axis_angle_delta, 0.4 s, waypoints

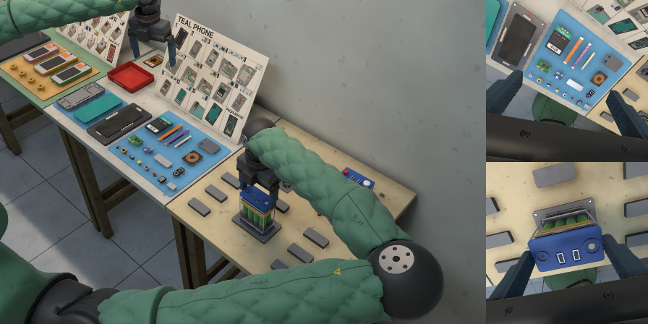R 596 -366 926, 0 0 -100, -36 -93 0, 89. L 846 57 1096, 0 0 -100, 0 -100 0, 110. Camera -188 -636 1882, 66 26 -71, 37 -93 0

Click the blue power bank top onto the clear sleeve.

right position: 0.0 0.1 -0.6; rotation: -0.70 -0.72 0.01 0.1; gripper: 8.3
left position: 0.0 0.0 0.0; rotation: 0.10 0.99 -0.11 0.1
